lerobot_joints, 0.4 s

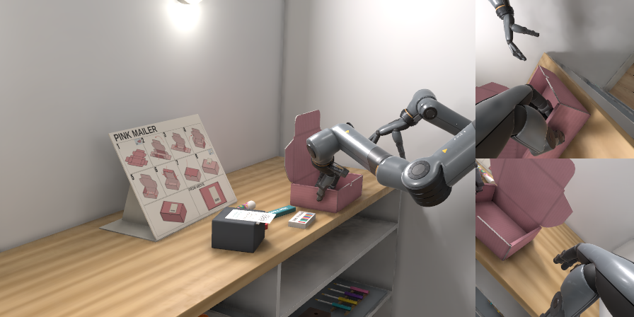R joints 6 35 -12 125 24 -81 23, 538 -251 969, 4 -1 -100, 99 13 4, 96, tips 17 -13 122, 29 106 123, 6 107 125, -18 106 121. L joints 32 35 -30 93 74 -65 -67, 615 95 898, 34 -10 -94, 7 99 -8, 4, tips 17 -35 123, 24 -55 125, 6 -55 125, -13 -54 121. Torso joints 701. Base. Camera -73 1748 1406, 50 -84 -22, -86 -52 2
{"right_j1.pos": 6.2, "right_j2.pos": 35.5, "right_j3.pos": -11.8, "right_j4.pos": 125.1, "right_j5.pos": 24.5, "right_j6.pos": -81.3, "right_j7.pos": 22.9, "right_grip.pos": 100, "right_thumb_x.pos": 16.7, "right_thumb_y.pos": -13.1, "right_thumb_z.pos": 121.8, "right_index_x.pos": 29.1, "right_index_y.pos": 106.3, "right_index_z.pos": 123.4, "right_middle_x.pos": 5.6, "right_middle_y.pos": 106.8, "right_middle_z.pos": 124.8, "right_ring_x.pos": -17.9, "right_ring_y.pos": 106.5, "right_ring_z.pos": 121.2, "left_j1.pos": 32.0, "left_j2.pos": 34.9, "left_j3.pos": -30.2, "left_j4.pos": 92.8, "left_j5.pos": 73.8, "left_j6.pos": -64.7, "left_j7.pos": -67.2, "left_grip.pos": 4, "left_thumb_x.pos": 16.8, "left_thumb_y.pos": -34.7, "left_thumb_z.pos": 123.4, "left_index_x.pos": 24.2, "left_index_y.pos": -55.5, "left_index_z.pos": 124.9, "left_middle_x.pos": 5.6, "left_middle_y.pos": -55.0, "left_middle_z.pos": 124.7, "left_ring_x.pos": -13.2, "left_ring_y.pos": -54.3, "left_ring_z.pos": 121.4, "t1.pos": 701.4, "forward.pos": 0.0, "left.pos": 0.0, "turn_left.pos": 0.0}

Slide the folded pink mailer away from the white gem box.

{"right_j1.pos": 6.2, "right_j2.pos": 35.5, "right_j3.pos": -11.8, "right_j4.pos": 125.1, "right_j5.pos": 24.5, "right_j6.pos": -81.3, "right_j7.pos": 22.9, "right_grip.pos": 100, "right_thumb_x.pos": 16.8, "right_thumb_y.pos": -13.2, "right_thumb_z.pos": 122.1, "right_index_x.pos": 29.2, "right_index_y.pos": 105.4, "right_index_z.pos": 123.6, "right_middle_x.pos": 5.6, "right_middle_y.pos": 106.7, "right_middle_z.pos": 124.9, "right_ring_x.pos": -17.9, "right_ring_y.pos": 106.7, "right_ring_z.pos": 121.2, "left_j1.pos": 36.2, "left_j2.pos": 32.5, "left_j3.pos": -30.8, "left_j4.pos": 86.2, "left_j5.pos": 74.6, "left_j6.pos": -64.5, "left_j7.pos": -69.5, "left_grip.pos": 0, "left_thumb_x.pos": 19.4, "left_thumb_y.pos": -56.5, "left_thumb_z.pos": 115.0, "left_index_x.pos": 23.3, "left_index_y.pos": -42.6, "left_index_z.pos": 119.7, "left_middle_x.pos": 5.6, "left_middle_y.pos": -49.5, "left_middle_z.pos": 121.8, "left_ring_x.pos": -13.3, "left_ring_y.pos": -51.1, "left_ring_z.pos": 119.5, "t1.pos": 701.4, "forward.pos": 0.0, "left.pos": 0.0, "turn_left.pos": 0.0}
